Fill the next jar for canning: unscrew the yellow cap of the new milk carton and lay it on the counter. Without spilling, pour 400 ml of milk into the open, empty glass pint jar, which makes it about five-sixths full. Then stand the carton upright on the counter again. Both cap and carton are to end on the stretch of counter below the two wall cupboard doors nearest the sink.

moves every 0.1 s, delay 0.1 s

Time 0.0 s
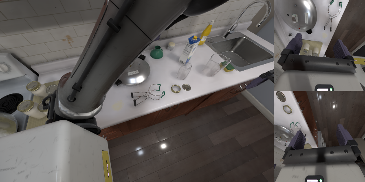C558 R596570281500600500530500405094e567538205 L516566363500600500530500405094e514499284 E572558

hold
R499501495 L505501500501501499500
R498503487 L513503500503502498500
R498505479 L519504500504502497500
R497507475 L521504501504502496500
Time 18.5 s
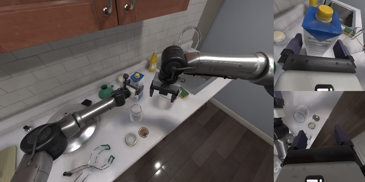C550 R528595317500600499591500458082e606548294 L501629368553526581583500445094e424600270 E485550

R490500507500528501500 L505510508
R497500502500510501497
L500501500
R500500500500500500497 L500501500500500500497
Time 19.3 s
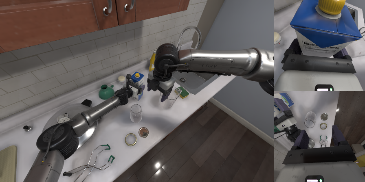C550 R524595320500600500566500425070e602546296 L503634372554526580583500445085e431603271 E485550

hold
R500500500500500500497 L500500500500500500497
hold
R500500500500500500497 L500500500500500500497
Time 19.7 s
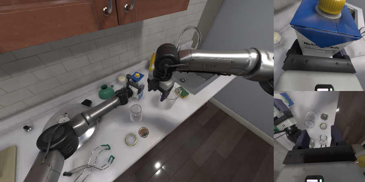C550 R524595320500600500566500424064e602546296 L503634372554526580583500445079e431603271 E485550

hold
R500500500500500500497 L500500500500500500497
hold
R500500500500500500497 L500500500500500500497
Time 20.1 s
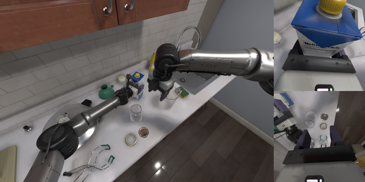C550 R524595320500600500566500424058e602546296 L503634372553526581583500445073e431603271 E485550

hold
R500500500500500500497 L501500499500500499497
hold
L501500499500500500497
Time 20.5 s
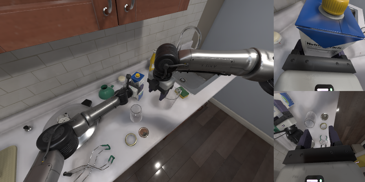C550 R524595320499600500566500424052e602546296 L503634372553526581583500445068e431603271 E485550

hold
L501500499499500499497
hold
R501500500500500500497
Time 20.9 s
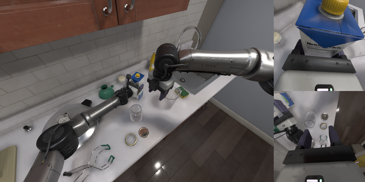C550 R524595320499600500566500424052e602546296 L503634372553526581583500445068e431603271 E485550

L501500500500501500500
hold
hold
hold
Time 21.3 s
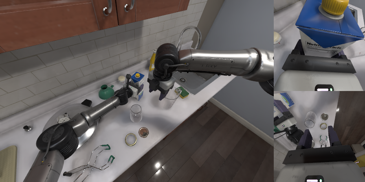C550 R524595320499600500566500424049e602546296 L503634372554526580583500444068e431603271 E485550

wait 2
R497501502500512499500 L497491497
R494501504500525499500 L492483494500501500500
R490500506500533499500 L478480495500504500500
R489499508500537500500e487492503 L466484496500508500500
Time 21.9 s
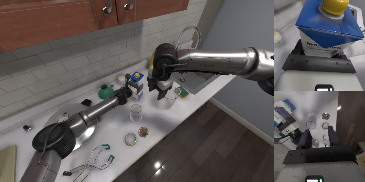C550 R523595321500600500551499414049e600545296 L502631370554526580583500444068e427600271 E485550

R487500509500540500500e485491503 L459490491501510500500
R485500511501542500500e481492504 L461494483501510500500
R482501513501545500500e479493504 L469497474501509500500
R480501514500547500500e477493504 L479495469501507499500
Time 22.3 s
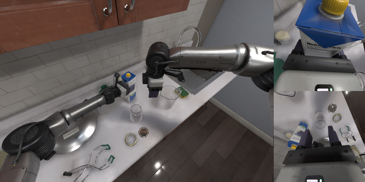C550 R517596324501600499496500400049e594542298 L487629365564527572575500434068e413593268 E485550

R478501516500549500500e473493505 L488496471501505499500
R476500517501550500500e471494505 L493496477501503499500
R474500518501551500500e469494504 L497495489
R474501519501552500500e467494503
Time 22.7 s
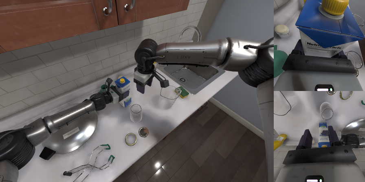C550 R508596331500600499431500428049e583539300 L481629353569526567570499428068e400593261 E485550

R474501519501552500500e467495502 L500495501
R474501519501552501500e467497501
R475502517500552501500e467498500
R476501516500551500500
